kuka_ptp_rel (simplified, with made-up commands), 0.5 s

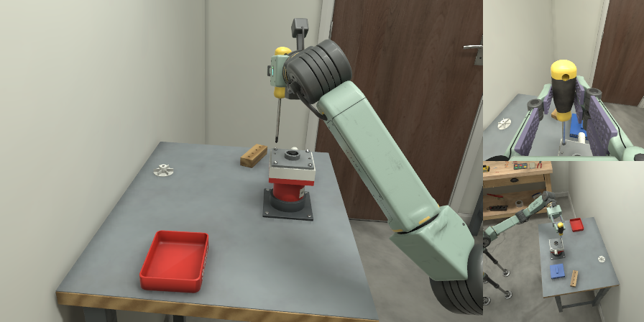R joints -25 86 42 77 60 71 33, 781 -262 304, 1 -98 -21, -100 -1 0, 32. Torso joints 488. Base. Camera 942 513 473, -10 -90 -43, -100 9 4

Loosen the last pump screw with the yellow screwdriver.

PTP_REL {A1 11.13, A2 5.88, A3 -1.98, A4 -24.83, A5 -8.96, A6 19.05, A7 16.56}
GRIP(0.0)
